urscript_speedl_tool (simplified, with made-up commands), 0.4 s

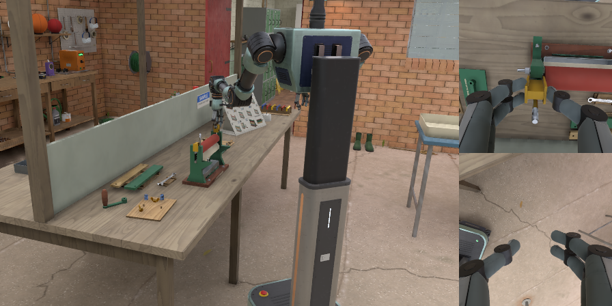R 443 480 2446, 16 97 20, 61 -26 75, 42, tips 0 -30 145, 12 29 146, -12 28 146. L -53 557 2223, 1 100 0, -31 1 -95, 23, tips 0 21 145, 12 -20 146, -12 -20 146. Base. Camera 800, 1 31 95, 100 -3 0

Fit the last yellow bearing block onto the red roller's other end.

right: speedl(in_tool([0.000, 0.000, 0.000, 0.00, 0.00, 0.00]), a=5)
right: rq_move(170)
right: set_thumb([0.000, 0.000, 0.000])
right: set_index([0.000, 0.000, 0.000])
right: set_middle([0.000, 0.000, 0.000])
left: speedl(in_tool([0.000, 0.001, 0.048, 0.00, 0.00, 0.00]), a=5)
left: rq_move(238)
left: set_thumb([0.000, 0.000, 0.000])
left: set_index([0.000, 0.000, 0.000])
left: set_middle([0.000, 0.000, 0.000])
set_base([0.000, 0.000, 0.000])
